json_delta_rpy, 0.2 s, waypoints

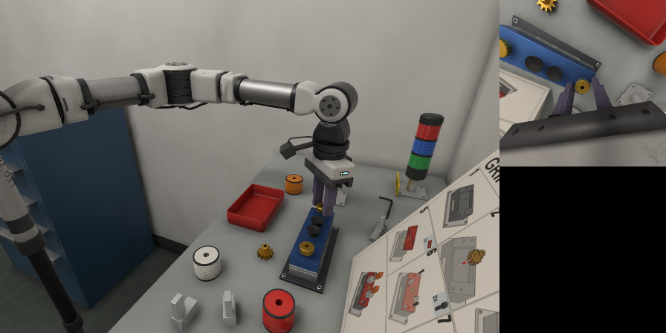R 824 -7 76, -1 0 -100, -10 99 0, 33. Base. Camera 594 -459 409, 14 89 -44, 99 -17 -2

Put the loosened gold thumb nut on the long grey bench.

{"arm": {"position": {"x": -0.1, "y": 0.2, "z": 0.1}, "rotation": {"roll": 0.0, "pitch": 0.0, "yaw": 0.1}, "grip": 0.00}}
